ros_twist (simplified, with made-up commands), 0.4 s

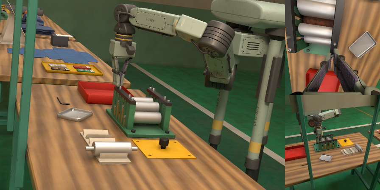R 624 -42 135, 0 1 -100, 100 6 0, 5. Base. Camera 1220 1562 474, -39 -90 -22, -92 37 13

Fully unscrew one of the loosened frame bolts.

twist: {linear: {x: 0.001, y: 0.000, z: 0.000}, angular: {x: 0.00, y: 0.00, z: -1.48}}
gripper: {position: 0.014}
cmd_vel: {linear: {x: 0.000, y: 0.000}, angular: {z: 0.000}}
